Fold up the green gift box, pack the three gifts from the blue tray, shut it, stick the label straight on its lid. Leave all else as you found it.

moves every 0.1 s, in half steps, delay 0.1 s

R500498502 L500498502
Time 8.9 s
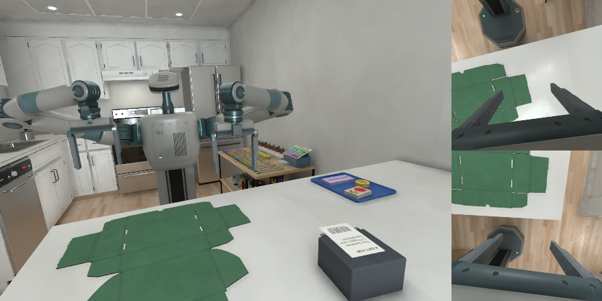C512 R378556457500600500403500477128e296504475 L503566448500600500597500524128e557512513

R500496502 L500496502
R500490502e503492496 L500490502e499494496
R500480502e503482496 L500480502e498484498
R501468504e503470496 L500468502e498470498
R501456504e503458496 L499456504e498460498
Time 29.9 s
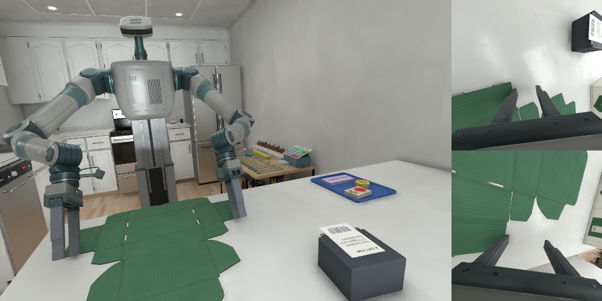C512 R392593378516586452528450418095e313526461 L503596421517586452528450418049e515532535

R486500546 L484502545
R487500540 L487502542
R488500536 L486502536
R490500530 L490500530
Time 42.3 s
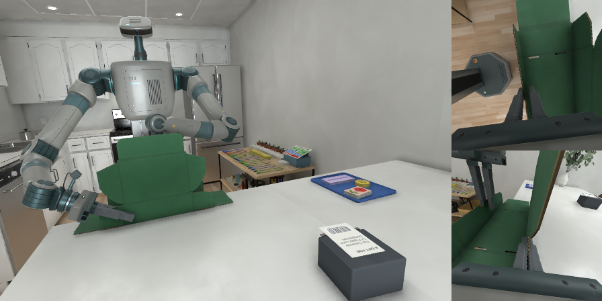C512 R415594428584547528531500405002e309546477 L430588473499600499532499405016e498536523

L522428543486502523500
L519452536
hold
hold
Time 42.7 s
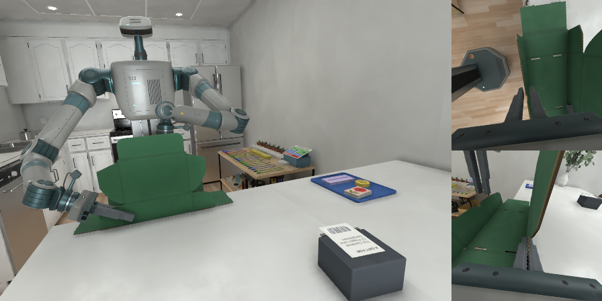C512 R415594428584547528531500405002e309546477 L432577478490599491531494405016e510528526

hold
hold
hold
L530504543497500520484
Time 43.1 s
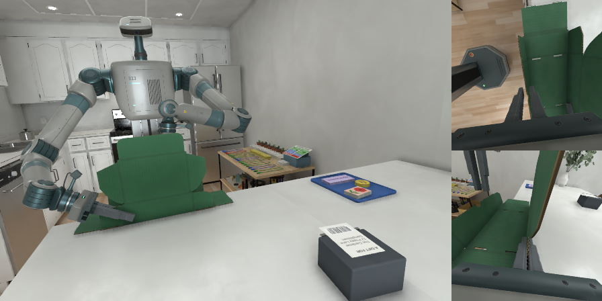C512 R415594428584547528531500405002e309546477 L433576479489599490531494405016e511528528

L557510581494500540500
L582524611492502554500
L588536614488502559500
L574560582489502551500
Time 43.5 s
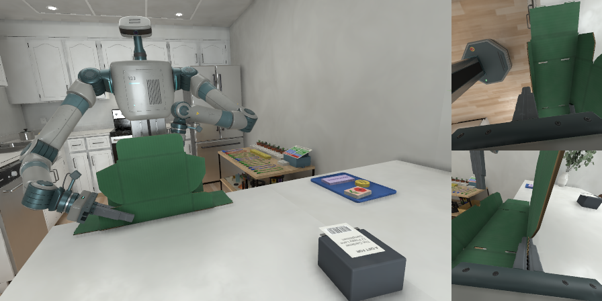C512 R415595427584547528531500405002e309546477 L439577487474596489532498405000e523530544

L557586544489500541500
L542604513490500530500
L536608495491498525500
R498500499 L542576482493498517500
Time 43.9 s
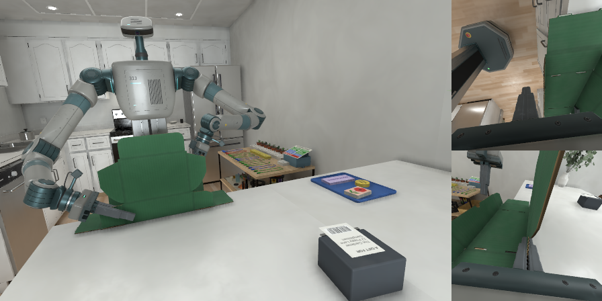C512 R415594428584547528531500405002e309546477 L449588497452586485531501405000e535531573

L551534472
L555496457
L550476443
L534466426498500499500
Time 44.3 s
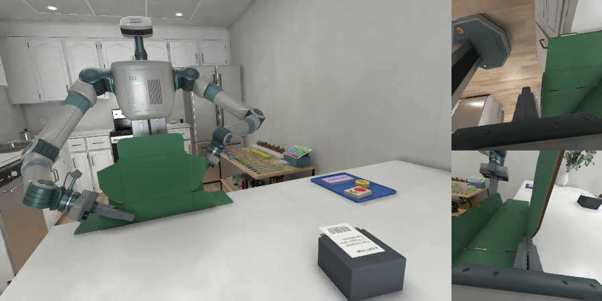C512 R415594428584547528531500405002e309546477 L456597493445582482531501405000e535532578

L513462412
L482464410
L451468419
L422478442
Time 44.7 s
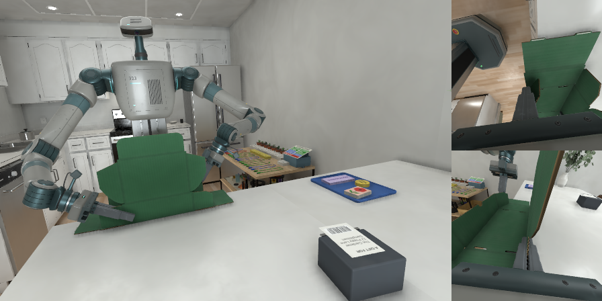C512 R415594428584547527531500405002e309546477 L460593481445582482531500405000e534531569

L406490471
R499498502498500499500 L409502501
L421510518
R501498502 L449512522
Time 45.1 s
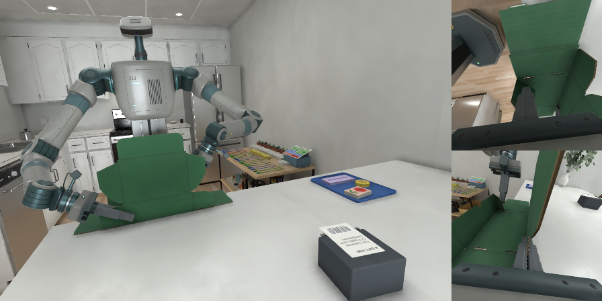C512 R415594428583547528532500405002e309546477 L448591474446582482531500405000e528534559

L474502514
L502464494
L525424476
L548394459
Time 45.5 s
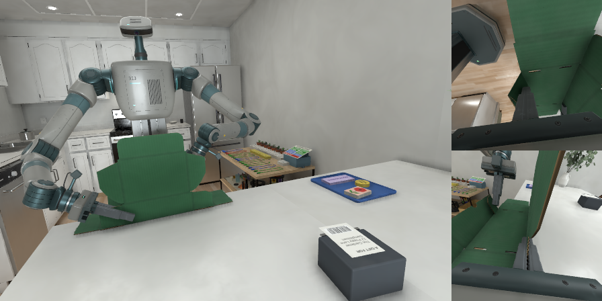C512 R415594428584547528532500405002e309546477 L442591476446582482531500405000e526536559

L569392450
L603422440498500499500
L631460433496500499500
L650490424494500498500
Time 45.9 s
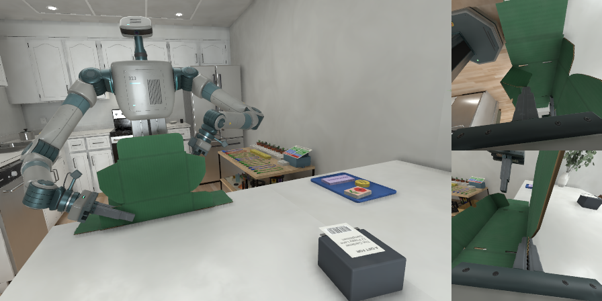C512 R415594428584547528531500405002e309546477 L451576469446582482531499405000e530528554

L651506414
L627510395
L594516380
L551532387
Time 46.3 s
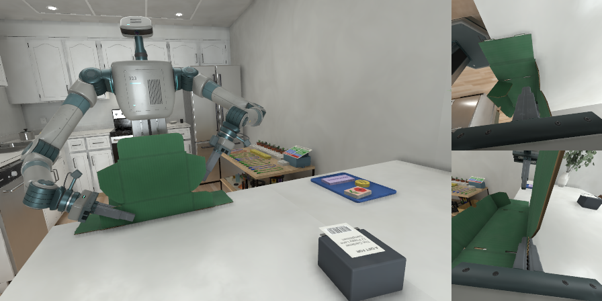C512 R415594428584547527531500405002e309546477 L473576456446582480531498405000e532524551

L514550409e444504415
L496548443
hold
hold
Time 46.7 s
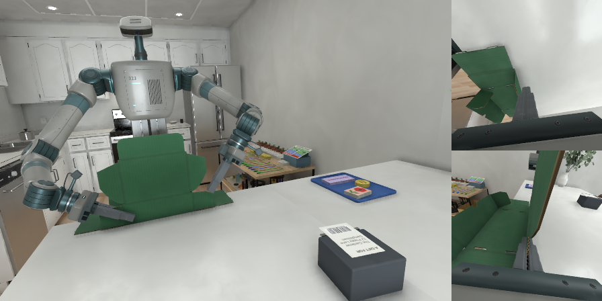C512 R415594428584547527531500405002e309546477 L479582440445581480531498405000e524523539

hold
hold
hold
hold
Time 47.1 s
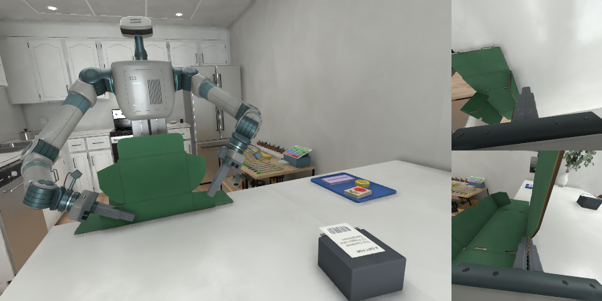C512 R415594428584547527531499405002e309546477 L479584439446582480531497405000e523524538

L498498501498500499500
L496498501
hold
hold
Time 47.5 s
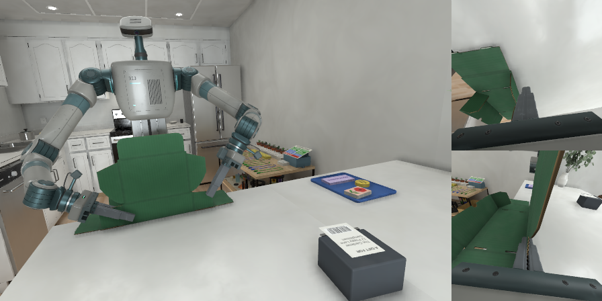C512 R415594428584547527531500405002e309546477 L478584439446582479531496405000e523524538

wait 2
L481530501
L467558501
L466560520494500498500
L477538541487500494500
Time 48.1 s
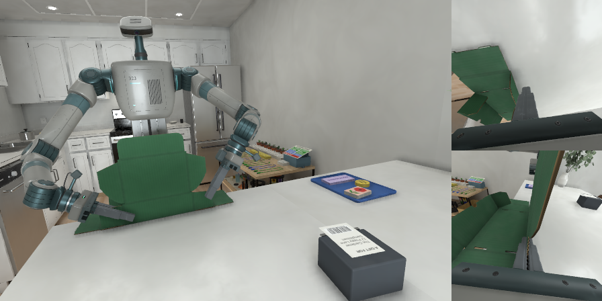C512 R415594428584547527531499405002e309546477 L476587438446582479531496405000e522526537

L486516562473500491500
L483504572460500485500
L468500572447500482500
L448498565437500479500
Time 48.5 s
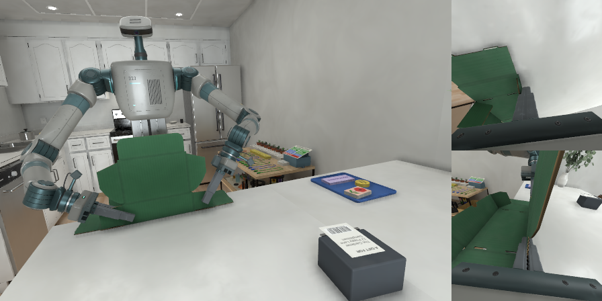C512 R415594428584547528531500405002e309546477 L473592445450581470531485406000e525531549

L425496548435500479500
L408496527441502482500
L404494497457502489500
L411494470473502493500
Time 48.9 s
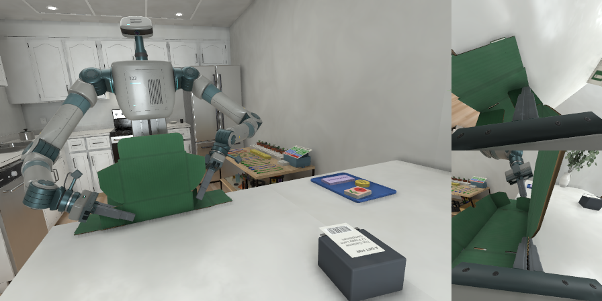C512 R415594428583547529533499406002e310546477 L465592453459573445528453416000e528538567

L429494448
L451496444
L472498457
L487492478
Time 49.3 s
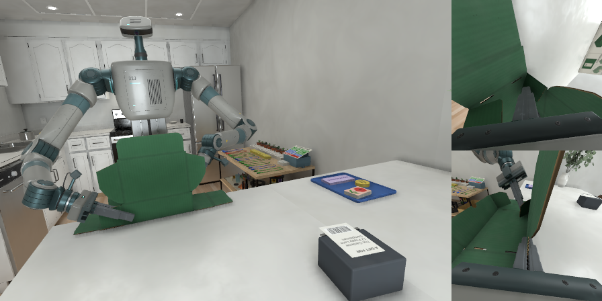C512 R415594428584547527531500405002e309546477 L453592448461567437526443422000e521545564

L494460507
L500426531
L505402545498504491500
L505400551495508478500
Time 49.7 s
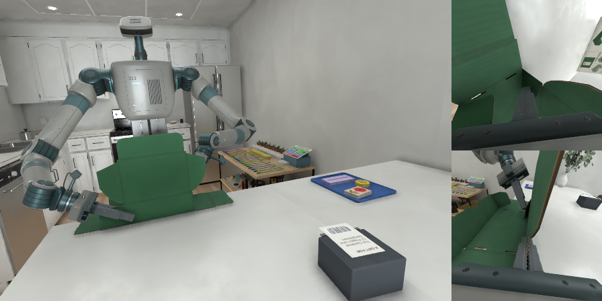C512 R415594428584547527531500405002e309546477 L452588446461567437526442422000e521544562

L507424545491518456500
L509452537488524437500
L510478532486530422500
L512490526485530415500
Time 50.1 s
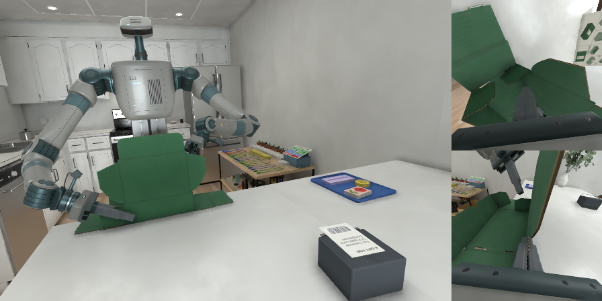C512 R415594428584547527531500405002e309546477 L453575453468571437510436424000e526539562

L511494521484532413500
L511496520484532413500
L511496520484532413500
L511494520484532413500
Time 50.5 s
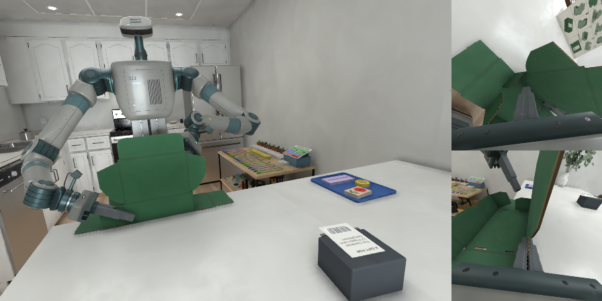C512 R415594428584547527531500405002e309546477 L454575456490574434468435431000e525536555

L511494520484532413500
L509492519484532413500
L507492519484532413500
L507490519482532412500
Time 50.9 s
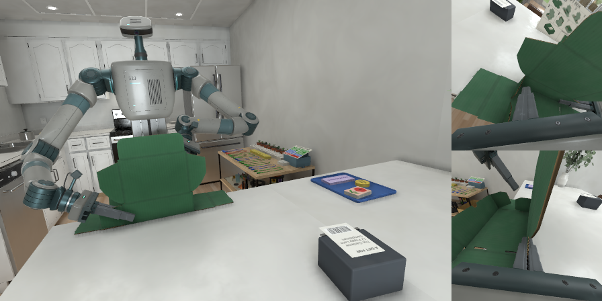C512 R415594428584547527531500405002e309546477 L456574459511567427430453446000e523535549

L504488518482532412500
L504488518483530417500
L502490515487522439500
hold
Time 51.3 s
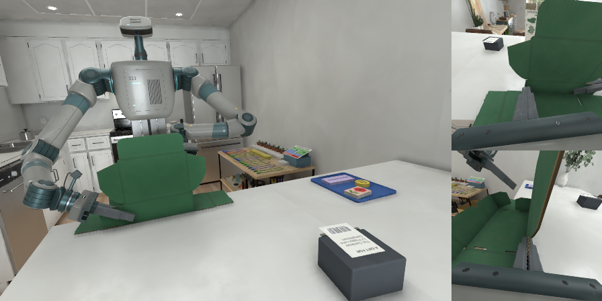C512 R415594428584547527531500405002e309546477 L457573461525551418408486463000e520535545

hold
hold
L499498502501500498500
hold
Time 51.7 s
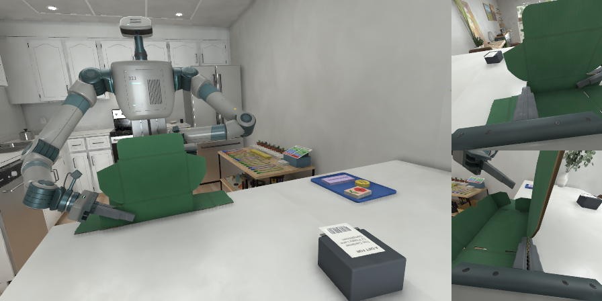C512 R415594428584547527531500405002e309546477 L457572462528544415405499469000e519535544

hold
R499500502 L501528498498500499536
L503556497
R499502502 L503582497
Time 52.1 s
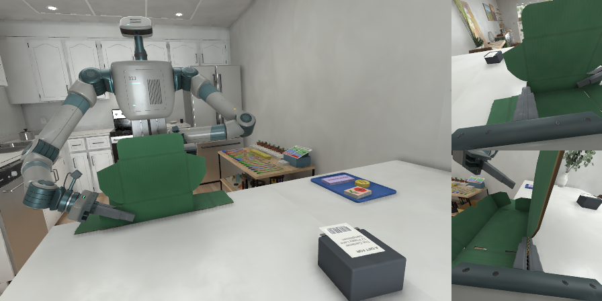C512 R415594428584547527531500405002e309546477 L457573462528544415405500469000e519535544

L505590495e486526515
L504588491e485522509
L507582483
L508560471504502501500
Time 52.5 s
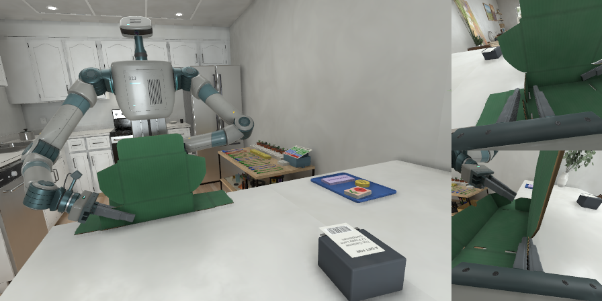C512 R415595428584547527531500405002e309546478 L458586461529543414405500468036e517540546

L510540461508502502500
L511522457511500505500
L508514461513500506500
L508508471
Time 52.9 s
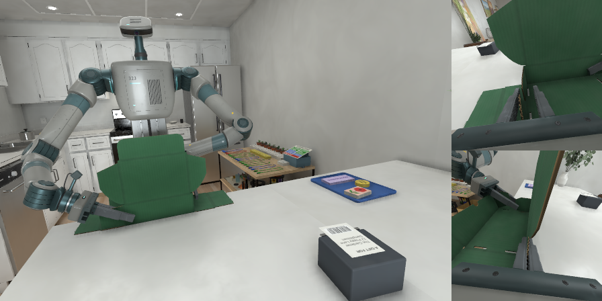C512 R415595428584547527531500405002e309546478 L459594456528546415405500469036e515540545

hold
hold
L500500500
hold
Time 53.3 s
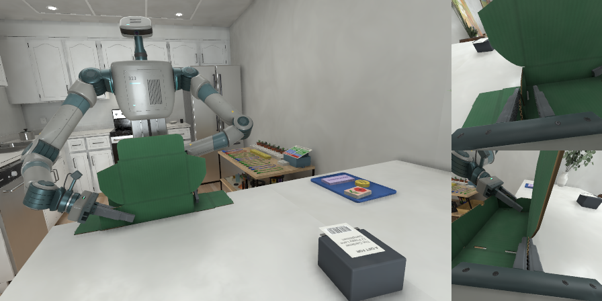C512 R415595428584547527531500405002e309546478 L460595452527550417405500469036e516538543

hold
hold
L499498502500500500464
hold
hold
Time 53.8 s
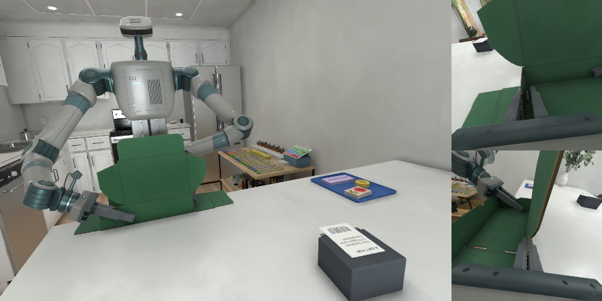C512 R415595428584547527531500405002e309546478 L460595452526550417405499469007e516538543

hold
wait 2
R503496505501500498514
hold
hold
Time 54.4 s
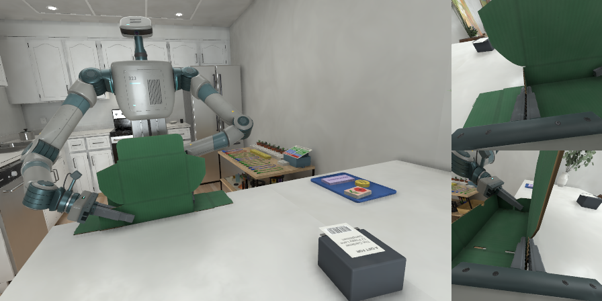C512 R415595428584547527531499405016e309546478 L460595452527550418405500469002e516538543

hold
R481490495499500504500
R446474484497500510500 L501498502
R411456470498500516500
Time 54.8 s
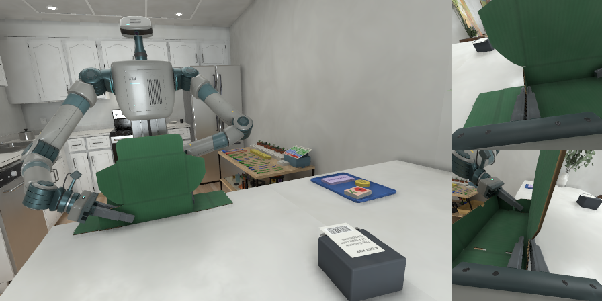C512 R414594428584547527531500405016e309546478 L460595452527550418405500469002e515538543

R390446463499500520500e431438471
R380442460498500522500
R378440459498500522500
R397450467499500520500
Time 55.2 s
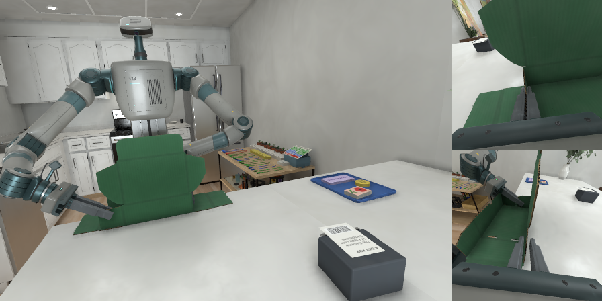C512 R398587422579556526530502405016e299539475 L460595452527550418405500469002e516538543

R433464480
hold
R490492499
hold
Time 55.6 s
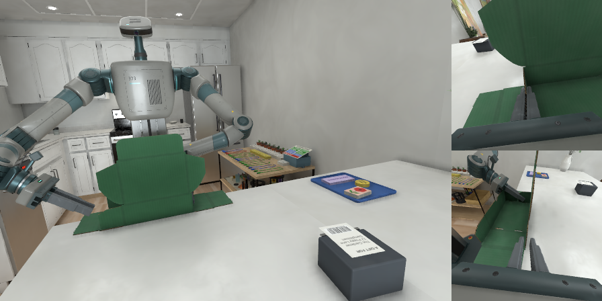C512 R387582418574562526530504405016e292532473 L460595452527550418405500469002e516538543

hold
hold
R513512474492500514484
R527524451485498527500
R548536453478498536500
